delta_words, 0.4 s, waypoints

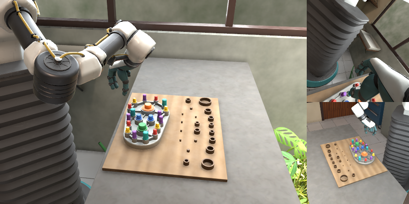R -120 502 957, -3 100 5, -64 -5 76, 45, tips 15 16 124, 23 77 126, 6 77 126, -10 41 66, -22 39 60. Base. Camera 687, 0 50 86, 100 0 0

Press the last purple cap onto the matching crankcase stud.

done
